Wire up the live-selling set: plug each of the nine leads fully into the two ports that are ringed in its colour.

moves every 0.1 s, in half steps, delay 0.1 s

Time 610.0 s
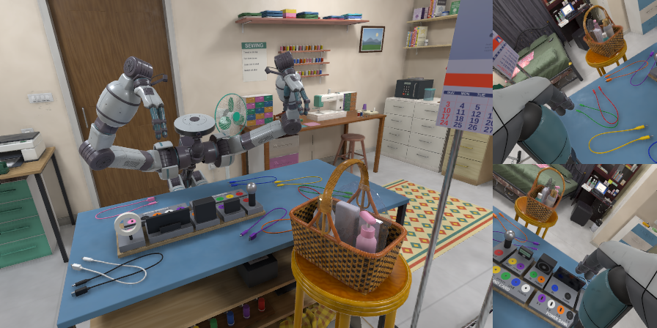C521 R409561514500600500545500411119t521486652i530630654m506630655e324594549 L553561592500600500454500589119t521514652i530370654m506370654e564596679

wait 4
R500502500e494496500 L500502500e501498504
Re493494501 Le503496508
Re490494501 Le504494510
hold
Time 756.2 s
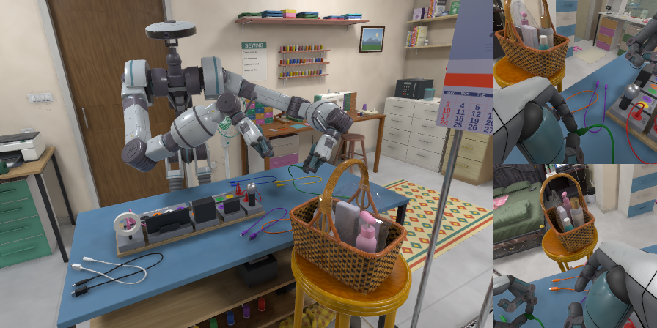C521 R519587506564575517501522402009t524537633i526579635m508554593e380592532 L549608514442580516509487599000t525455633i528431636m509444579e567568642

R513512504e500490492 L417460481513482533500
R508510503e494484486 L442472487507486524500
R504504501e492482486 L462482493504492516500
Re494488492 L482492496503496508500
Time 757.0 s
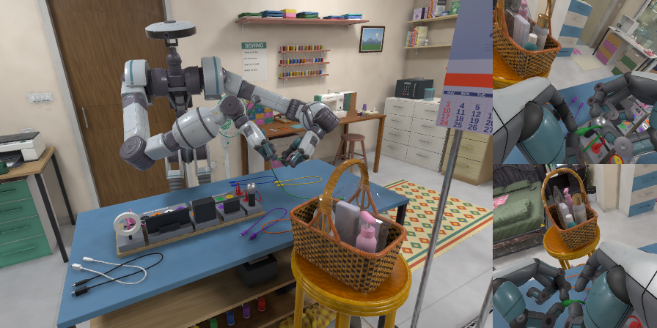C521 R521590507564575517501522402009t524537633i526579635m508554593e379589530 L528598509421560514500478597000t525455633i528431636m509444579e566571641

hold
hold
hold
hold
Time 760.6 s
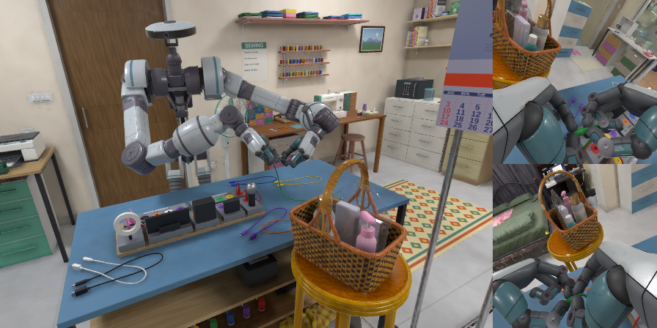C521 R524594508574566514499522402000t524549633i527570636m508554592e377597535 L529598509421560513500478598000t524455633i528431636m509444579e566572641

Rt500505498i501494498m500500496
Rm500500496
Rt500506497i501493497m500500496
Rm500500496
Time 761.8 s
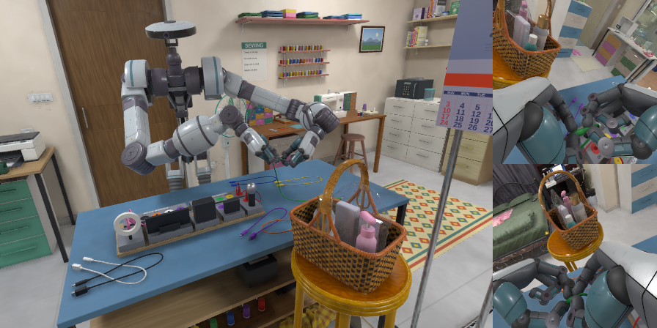C521 R524594508574566514499522402000t524549633i527569636m508555579e377597535 L529598509421560513500478598000t524455633i527431635m509444579e566572641

hold
Lt501497499i501503498
Lt501500500i500501500
Lt500501500i500499500
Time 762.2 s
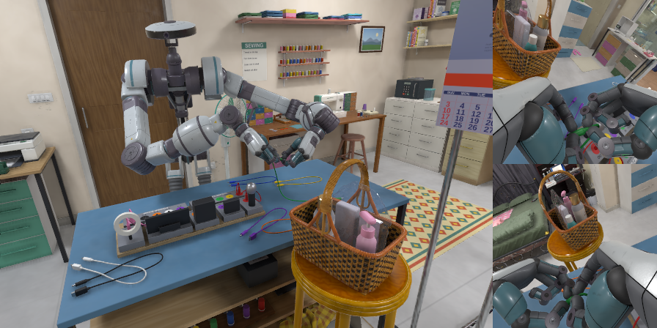C521 R524594508574566514499522402000t524549633i527569636m508555579e377597535 L529598509421560513500478598000t524455633i528431635m509444579e566572641

Lt500501500
Lt500501500i500498500
Rm500501500 Lt500501500
Lt500505500i499495500m500500501
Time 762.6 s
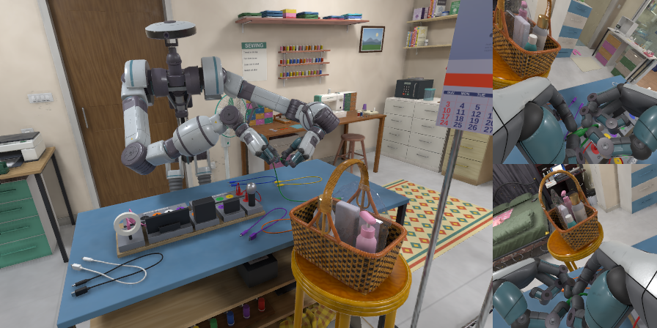C521 R525594508574566514499522402000t524549633i527569636m508555579e377597535 L528598509421560513500478598000t524457634i527430636m509444579e566572641

Lt500509500i499492500m500501506
Lt500509500m500500507
Rt500505497i501494497 Lt500503500m500500507
Rt500504498i501496498m500499502 Lt500498500m499500507
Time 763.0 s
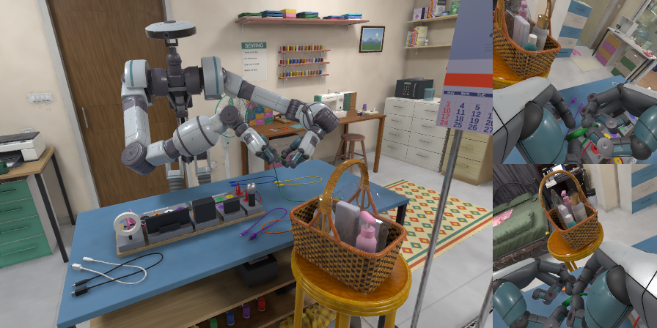C521 R525594508574566514499522402000t524549633i527569636m508556579e377597535 L528598509421560513500478598012t524465633i526422636m509445585e566572641

Rm500499504 Lm499501506
Lm500501505
hold
Rm500500502 L510498501m500500501
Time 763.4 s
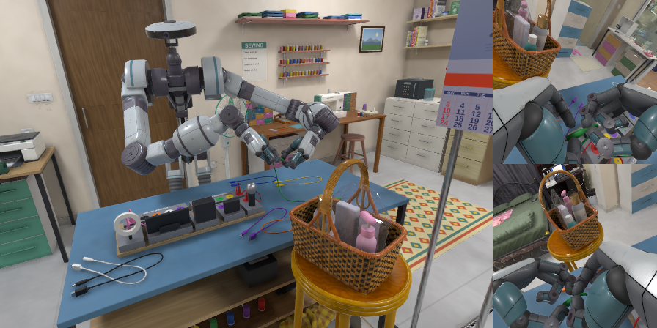C521 R525594508574566514499522402000t524549633i527569636m508555582e377597535 L528598509421560513500478598009t524463633i526421636m509446592e566572641

L528496500
L554502500500500497500
L581516504500500494500
L599532512497500483500
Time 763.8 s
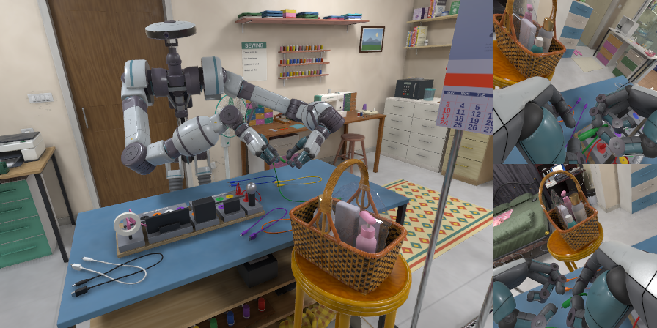C521 R525594508574566514499522402000t524549633i527569636m508555584e377597535 L536598509422561513500478598009t524462633i526421636m508446593e566571640

L607546517493500462500
L609556521490502442500e520452531
L607562526489502435500e521444538
L605566526489502435500
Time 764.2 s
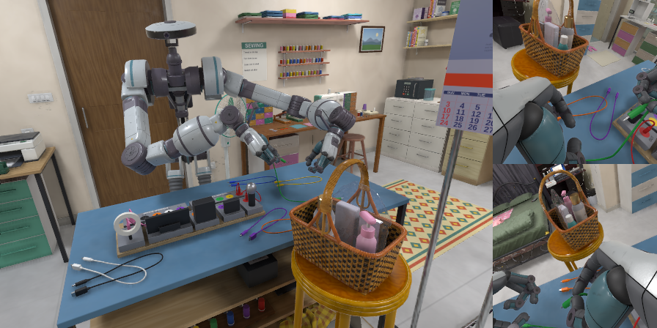C521 R525594508574566514499522402000t524549633i527569636m508555584e377597535 L558608513442580510495484599009t524462633i526421636m508446593e568566643

L606566524489500435500
L606570524487500434500
L603572524487500434500
L589574521490502448500
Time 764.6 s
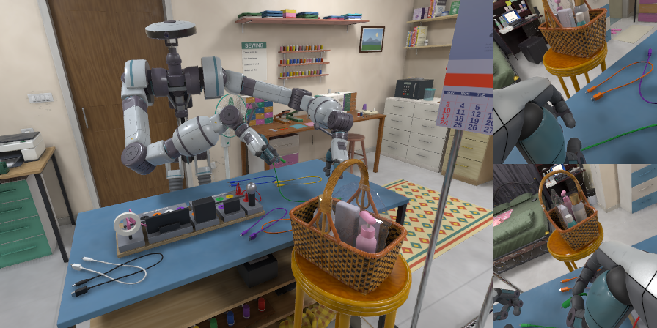C521 R525594508574566514499522402000t524549633i527569636m508555584e377597535 L582623517482598504491495599009t524462633i526421636m508446593e571557651

L568576517494502472500
L544570510497500489500
L523554503
L507530499
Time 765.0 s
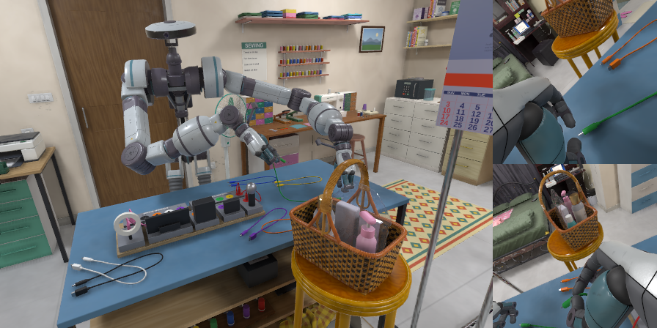C521 R525594508574566514499522402000t524549633i527569636m508555584e377597535 L595637520500600500491500600009t524462633i526421636m508446593e570558654

L497514500
hold
hold
hold
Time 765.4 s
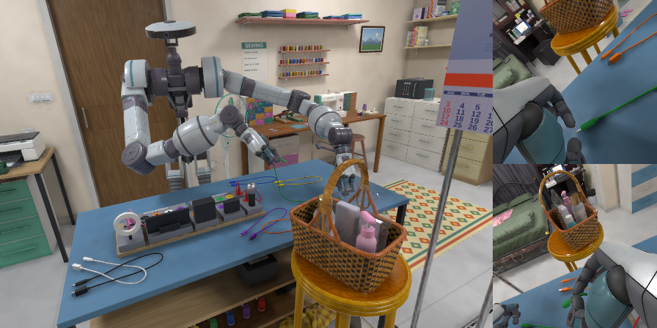C521 R525594508574566514499522402000t524549633i527569636m508555584e377597535 L595640520500600500491500600009t524462633i526421636m508446593e570561654

hold
hold
L496502496
L490504490
L484508484
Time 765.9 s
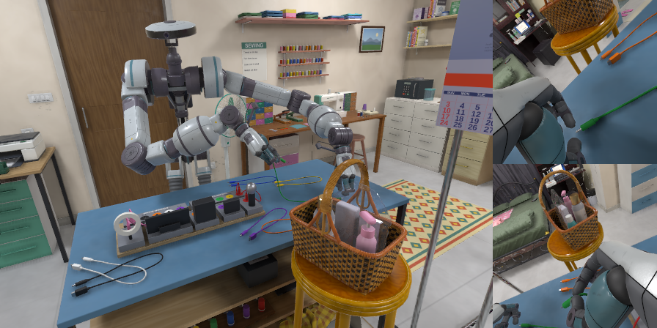C521 R525594508574566514499522402000t524549633i527569636m508555584e377597535 L595640520500600500491500600009t524462633i526421636m508446593e569561654

L482508479
L483510483
L489506489
L494502494
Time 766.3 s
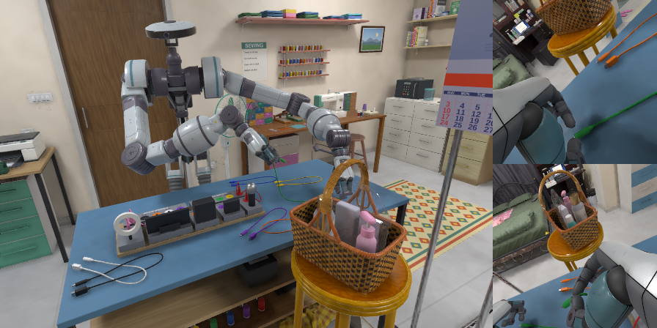C521 R525594508574566514499522402000t524549633i527569636m508555584e377597535 L592642516500600500491500600009t524462633i526421636m508446593e568565651

hold
L500500500
hold
hold
hold
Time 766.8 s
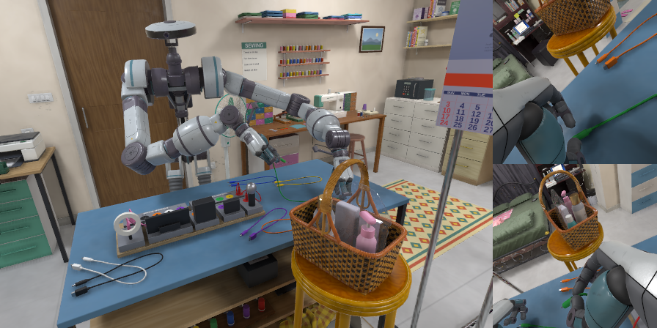C521 R525594508574566514499522402000t524549633i527569636m508555584e377597535 L591642516500600500491500600009t524462633i526421636m508446593e568565651

L500502500
L500506500500500503500
L500512500
L500512500
L500512500
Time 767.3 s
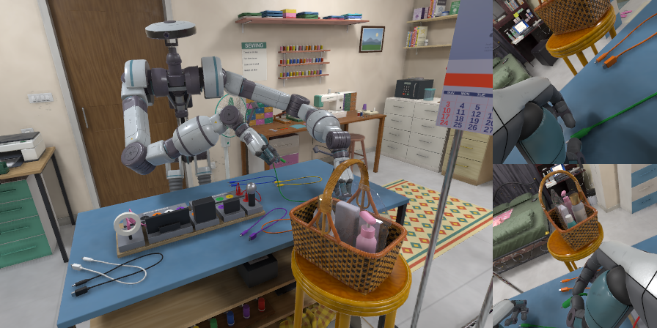C521 R525594508574566514499522402000t524549633i527569636m508555584e377597535 L591643516499600500491500600009t524462633i526421636m508446593e568566650

L500510500
L500512500
L500510500
L500512500
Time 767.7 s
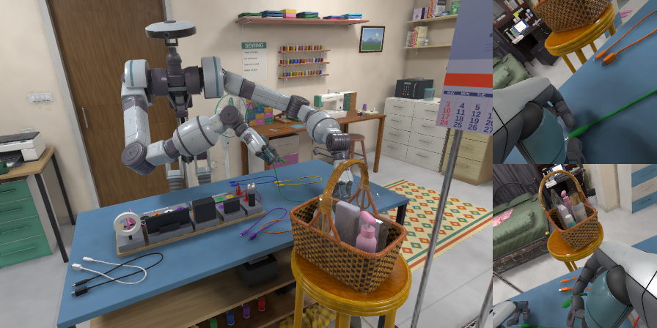C521 R525594508574566514499522402000t524549633i527569636m508555584e377597535 L591646516499600500491500600009t524462633i526421636m508446593e567568650

L500512500
L500500500i499499500
hold
hold
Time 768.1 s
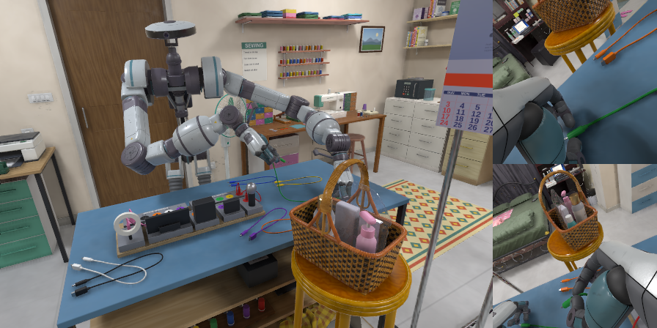C521 R524594508574566514499522402000t524549633i527569636m508555584e377597535 L591646516499600500491500600009t524462633i526421635m508446593e567568650

L500500500
hold
Li500500501
hold
Lt500498500i500502500
Lt500495500i501505500
hold
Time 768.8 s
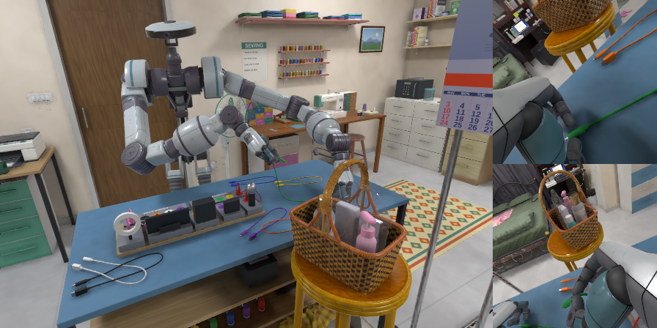C521 R525594508574566514499522402000t524549633i527569636m508555584e377597535 L591646516499600500491500600008t524462633i526421635m508446593e567568650

Li501505500
Lt500497500i500505500
Li500505500
Lt500497500i500505500
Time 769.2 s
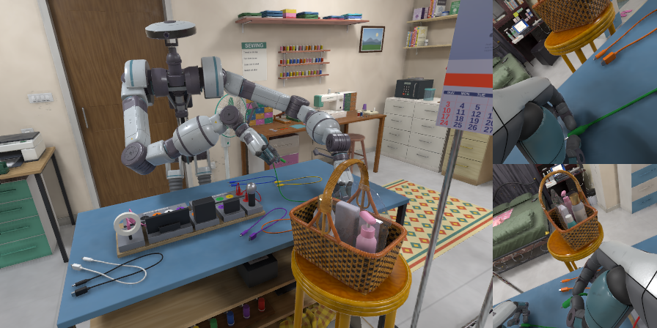C521 R525594508574566514499522402000t524549633i527569636m508555584e377597535 L591646516499600500491500600000t524457633i527427635m508446593e567568650

Lt500501499i500501499
L499502501t500498498i500502498m500500498
Lm500501496
L500502500t500496499i500503499
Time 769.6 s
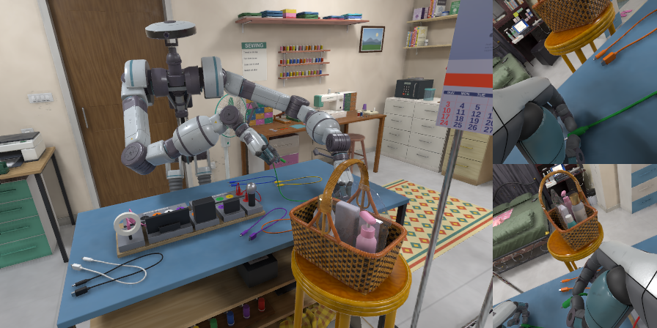C521 R525594508574566514499522402000t524549633i527569636m508555584e377597535 L591646516499600500491500600000t524457633i527430635m508446592e567568650

L501504501m500500496
Lt501497499m500500496
L500506500m500500496
Lm500500496
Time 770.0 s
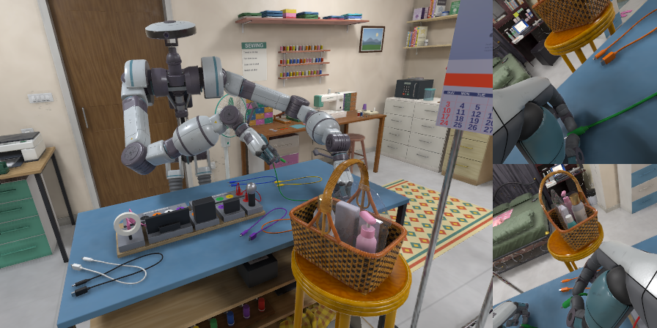C521 R525594508574566514499522402000t524549633i527569636m508555584e377597535 L591646516499600500491500600000t524456633i527430635m508446587e567568650

L500504500m500500496
hold
Lm500499498
hold
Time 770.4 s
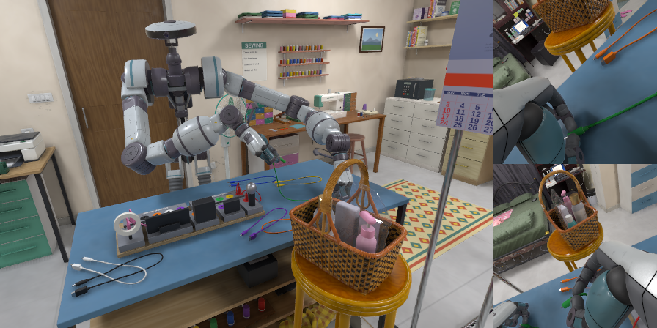C521 R525594508574566514499522402000t524549633i527569636m508555584e377597535 L591646516499600500491500600000t524456633i527431635m508446582e567568650

hold
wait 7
R497486497500492503500 L500484500
R494470494499484507500 L500462500t501495498i501504498m500499499
R489444491497474511500 L499428499500500506500t501494498i501505498m500499498
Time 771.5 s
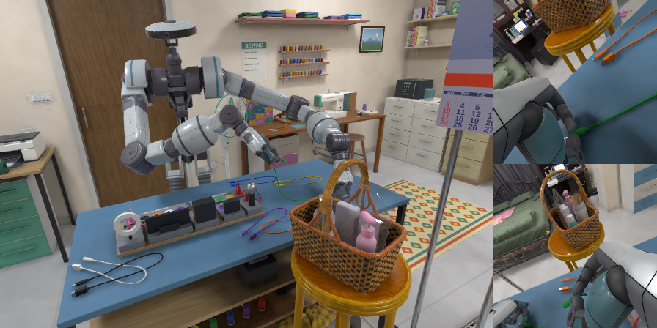C521 R524592508573567516502521402000t524549633i527569636m508555584e377596534 L591644516499600500491500600000t524456633i527431635m508445581e567568650

R484428490494464514500e492426449 L496404501500500517500
R479412487494456517500e489408441 L496382501499498535500i501506497
R473408484491450520500e487400442 L496372501498496552500
R460414480490448518500e480408449 L496370501497496562500m500500499
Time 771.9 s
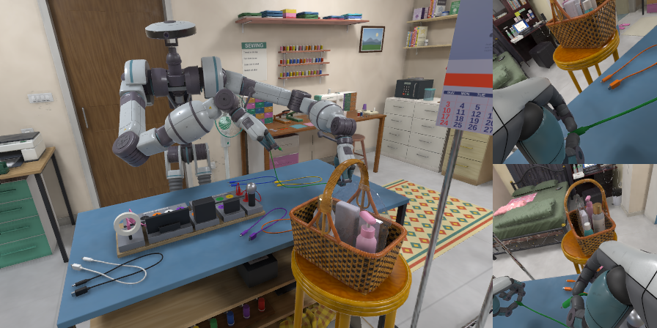C521 R520578507559575530524519405000t524549633i527569636m508555584e376583525 L590624516484599499490499599000t524455633i527431635m508444579e570560652

R446424474487448518500 L494366500496496561500
R428446470487448518500 L490368501500494545500
R415462469486448514500 L484362501504494527500
R408482467484446513500 L480362500504494516500
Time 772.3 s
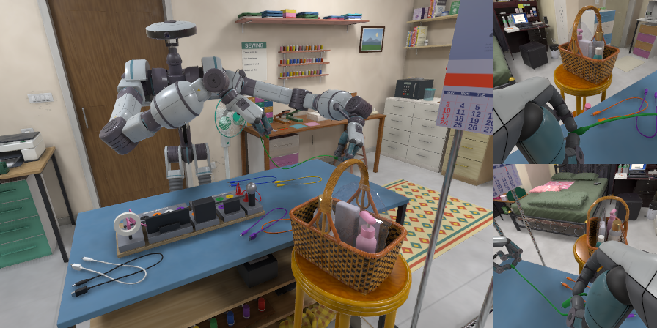C521 R508565502536584539554516417000t524549633i527569636m508555584e370566516 L587597516451587496487497599000t524455633i527431635m508444579e571557649

R407492469483446511500 L473366501504496513500
R408496467482448513500 L455380503504496513500e510448510
R411500467482450510500 L431400504504496513500
R417504473482452507500 L409436508504494513500
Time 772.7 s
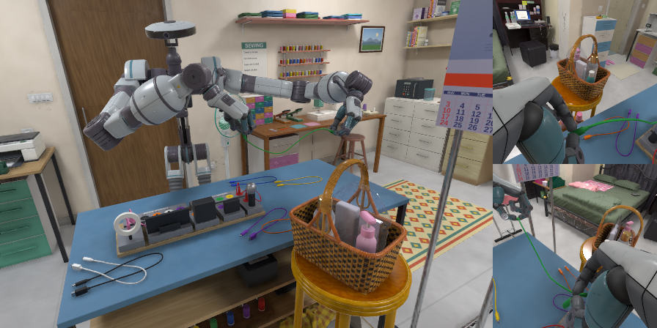C521 R489564496515592537579512440000t524549633i527569636m508555584e359560513 L579571517444583497484492598000t524455633i527431635m508444579e573547650

R422510476483456506500 L398466511503496511500e507426541
R428518479483458506500 L394488510503496511500e507390541
R435528480483460503500i501495497m500500499 L395494508503496511500e504376530
R443542483484460501500t501505497i501494497m500500498e473502507 L395500505503496511500e499400521
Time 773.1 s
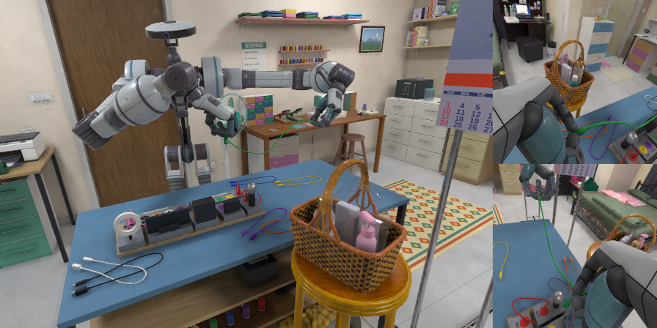C521 R473566491501596528593509466000t524549633i527569636m508555584e349559512 L558564518438579497481489598000t524455633i527431635m508444579e575531658

R448560484482456499500t501506497e460522508 L387502508503496511500e496430516
R453582487480452497500i501493496m500500497e462538510 L377510510503494514500e496454510
R460592491479450496500t501507497 L368514510503494514500e497468506
R467582493479450493500m500501497 L368514510501494513500
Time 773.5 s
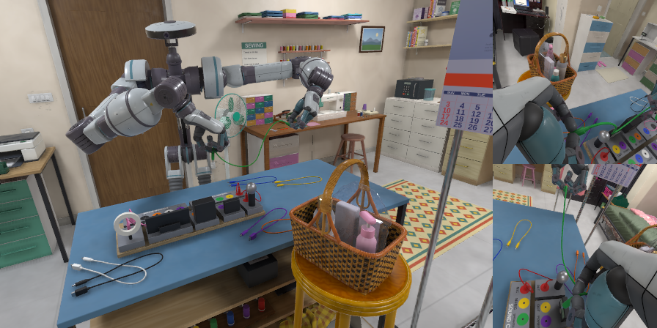C521 R462580487495599514600505495000t524549633i527569636m508555581e340564514 L534565520432573497479484596000t524455633i527431635m508444579e574515661

R469592494480450491500 L377542512501494513500
R469602494482450493500 L390574511503494514500
R472596491483456491500 L407596505503494514500
R475596491486462491500 L424608503501496513500
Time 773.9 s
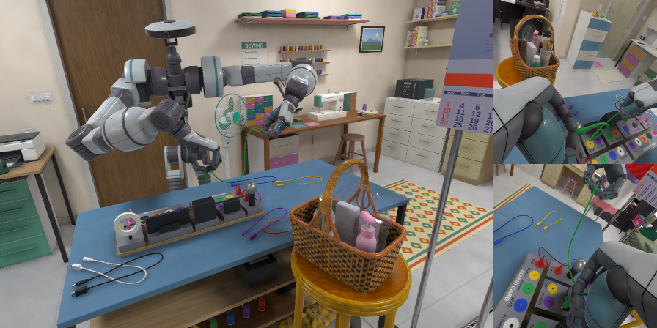C521 R456598485499600498595502530000t524549633i527569636m508556579e335572518 L509575522426568495476481595000t524455633i527431635m508444579e574517660

R482592496492476494500 L439606504501496513500
R487578499 L449590506501496510500
R494556500 L463564506500496506500
R497538500e494512506 L475542503499498504500e492550500
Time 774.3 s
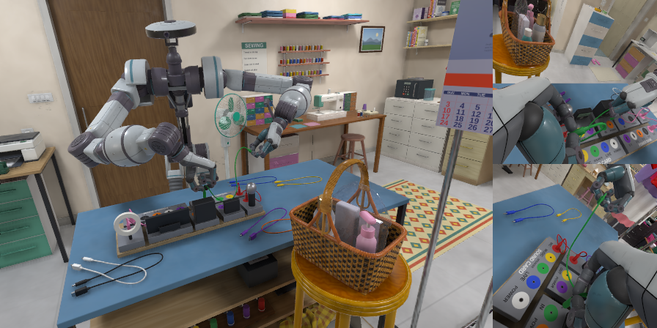C521 R453616484503600494590500543000t524549633i527569636m508556579e332581523 L497594523422562494475478594000t524455633i527431635m508444579e574541659

R500518500 L489520500500498503500
L496510501
hold
hold
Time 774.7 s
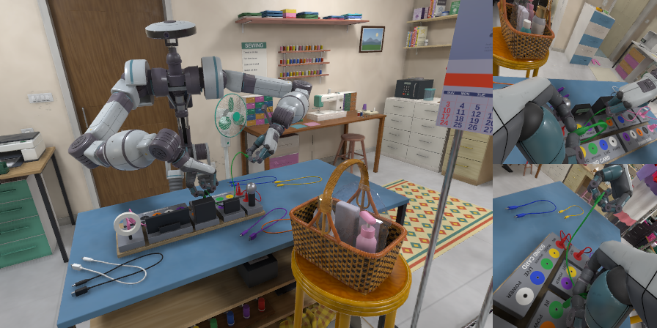C521 R453619484503600493590500543000t524549633i527569636m508556579e331582524 L495598523421560493474478594000t524455633i527431635m508444579e572548659

hold
R500506500504500496500
R500512497506500492500
R499520499507500490500
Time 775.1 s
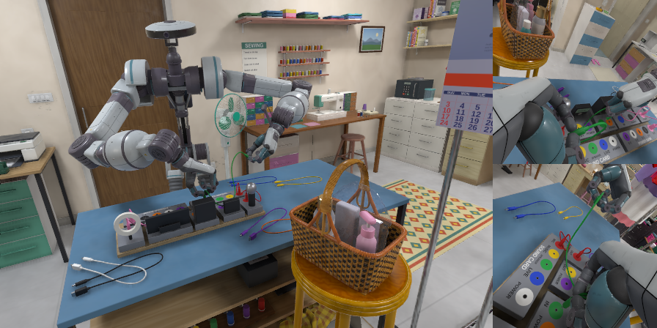C521 R453620484504600495590498543000t524549633i527569636m508556579e331583524 L495598523421560493474478594000t524455633i527431635m508444579e572547659

R499518499506500492500
R500516500
R500512500
hold
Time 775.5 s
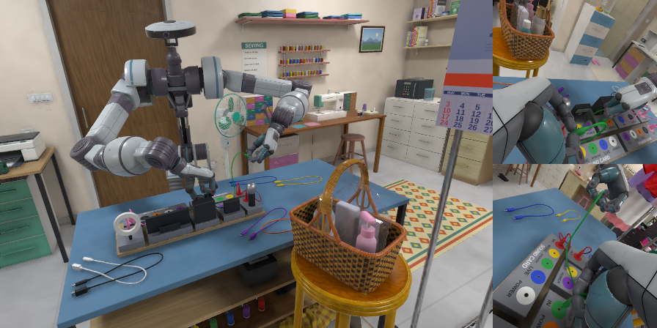C521 R453624484509600498590493543000t524549633i527569636m508556579e331586526 L495598523421560493474478594000t524455633i527431635m508444579e573547659

hold
R500500500501500499500
Lt501495499i502507496
hold
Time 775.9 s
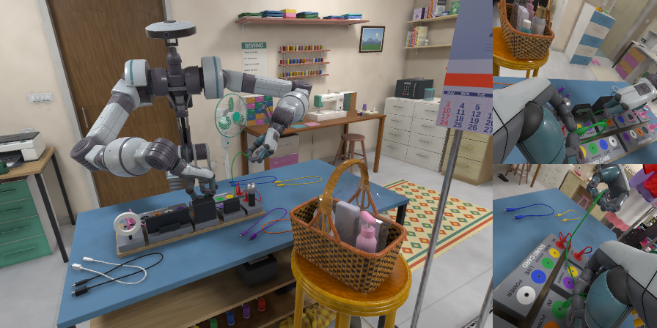C521 R453624484509600499590492543000t524549633i527569636m508556579e331587527 L495598523421560493474478594000t524455633i527431635m508444579e573547659

R500502500
R500506500
R500510500
R500510500
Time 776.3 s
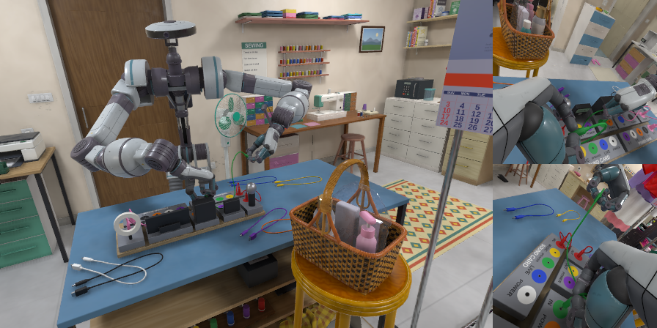C521 R453625484509600499590492543000t524549633i527569636m508556579e331587527 L495598523421560493474478594000t525455633i528431636m508444579e573547659

R500508500
hold
hold
hold
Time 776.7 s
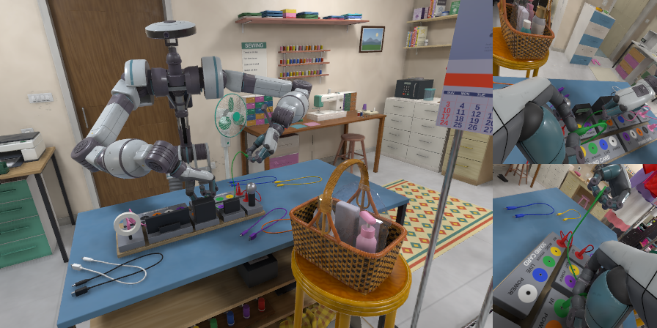C521 R453626484510600499590492543000t524549633i527569636m508556579e331588527 L495598523421560493474478594000t525455633i528431636m508444579e573547659

R500508500
R500514500
R500520500
R500520500
R500522500
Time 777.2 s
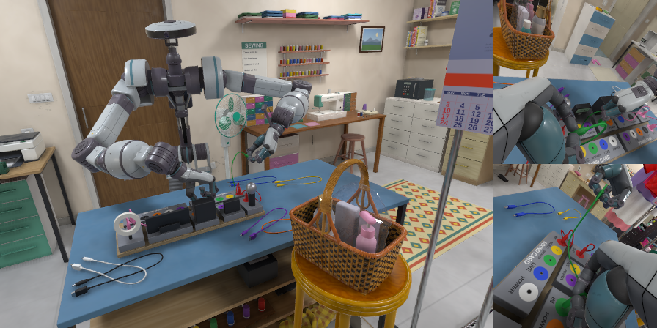C521 R453628484510600499590492543000t524549633i527569636m508556579e331588527 L495598523421560493474478594000t525455633i528431636m508444579e573547659

R499524501
R499526501
R499526501
R500524500
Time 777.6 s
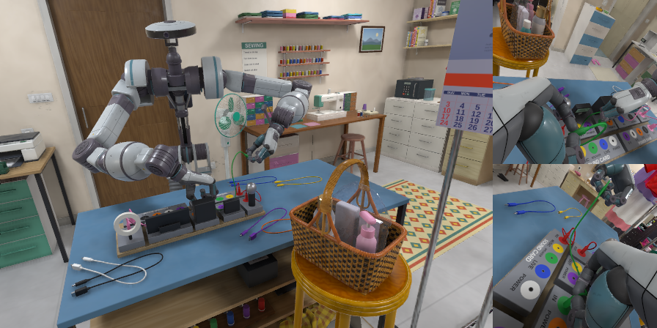C521 R453630484510600499590492543000t524548633i527569635m508556579e331589528 L495598523421560493474478594000t525455633i528431636m508444579e572547659

hold
R500516500
R500510500
R500504500
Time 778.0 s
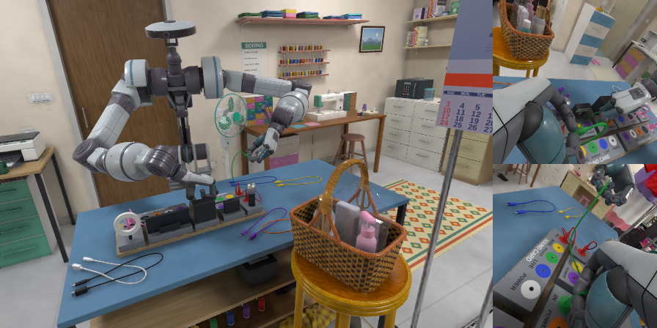C521 R453630484510600499590492543000t523548633i527570635m508556579e331589528 L495598523421560493474478594000t525455633i528431636m508444579e572547659

R500498500
hold
hold
hold
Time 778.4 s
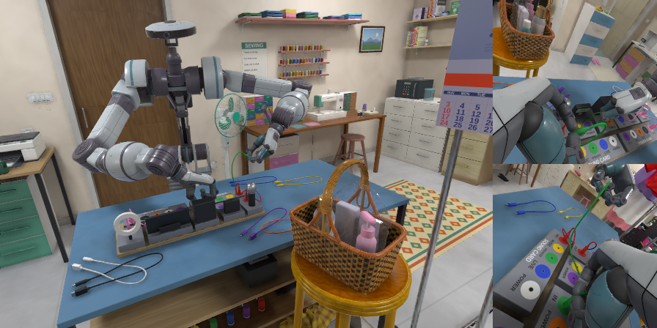C521 R453629484509600499590492543000t523548634i527569636m508556579e331589528 L495598523421560493474478594000t525455633i528431636m508444579e573547659

hold
R500498500
R500496500
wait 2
Rt501505497i501494497m500500501
Rt501499498i500501498m500499506
Rt500492499i499508499m500501509
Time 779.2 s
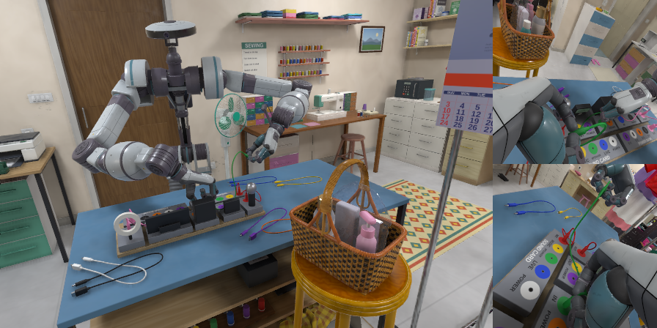C521 R453629484509600499590492543000t524548634i527569636m508556579e331589528 L495598523421560493474478594000t525455633i528431636m508444579e573547659

Rt501490500i499510500m500499511
Rt500490501i499509501
Rt500495500i499504500m500499505
Ri500501500
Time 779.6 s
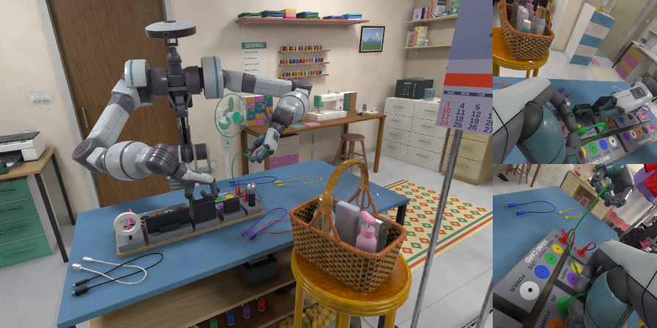C521 R453629484510600499590492543007t524539633i526578635m508555591e331589528 L495598523421560493474478594000t525455633i528431636m508444579e573547659

hold
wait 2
R500490500
R500472500
R504446504e496474484
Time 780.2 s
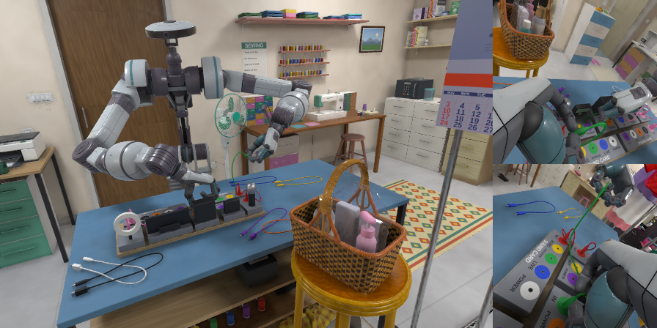C521 R453628484509600499590492543009t524537633i526579635m508555592e331589528 L495598523421560493474478594000t525455633i528431636m508444579e573547659

R511420514
R523414523504512504500
R531432531511534511500
R532452533520552514500
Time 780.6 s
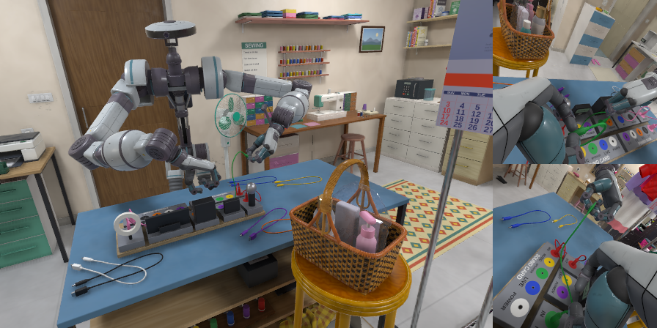C521 R455614486509600499591492540009t524537633i526579635m508555593e331583524 L495598523421560493474478594000t525455633i528431636m508444579e573547659

R532462530524562516500
R530466527527564513500
R530470527527564510500
R528472528528564506500
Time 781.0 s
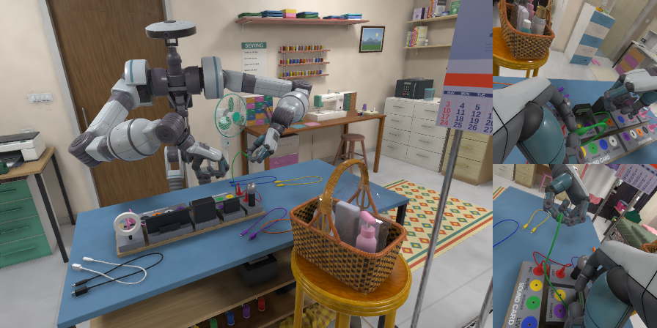C521 R461605493501599513600499500009t524537633i526579635m508555593e333581523 L495598523421560493474478594000t525455633i528431636m508444579e573547659

R528472531528564503500
R525472531528566500500
R525472531527566496500
R525472531528564492500
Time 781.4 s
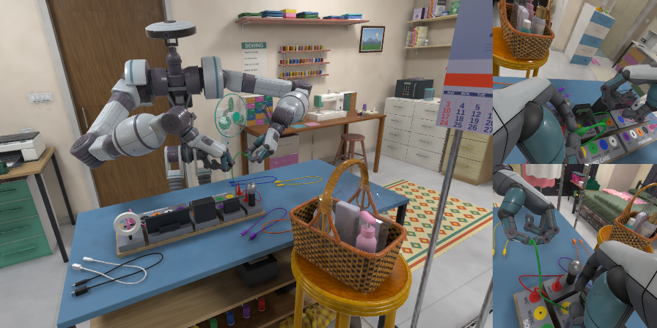C521 R467600500508595531590506457009t524537633i526579635m508555593e334583523 L495598523421560493474478594000t525455633i528431636m508444579e573547659

R524474533527564490500
R523474534524564487500
R523474534524566484500
R524476535521564482500
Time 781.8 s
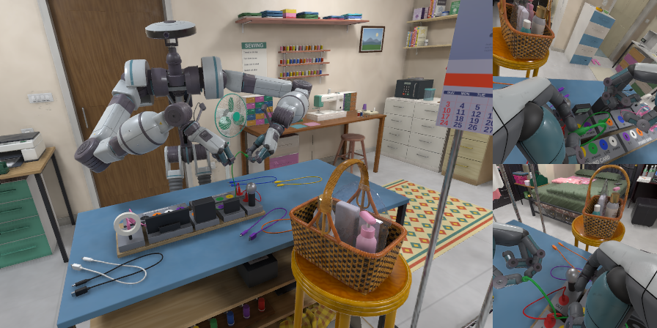C521 R474593507535586539559512420009t524537633i526579635m508555593e335592529 L495598523421560493474478594000t525455633i528431636m508444579e573547659

R525478537520564480500
R534484542514554483500
R548492548509534489500e552536521
R554502543503514494500e552518510
